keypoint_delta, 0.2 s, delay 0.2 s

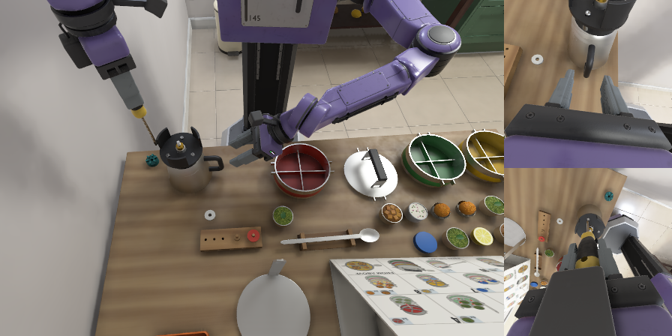R -207 335 340, 0 100 0, -55 0 84, 33. L -35 574 373, -77 64 -4, -6 0 100, 45. Base. Camera 674, 1 87 50, 100 -1 0

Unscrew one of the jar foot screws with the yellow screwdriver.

R505512504485500531514500469 L484513501 B500500500
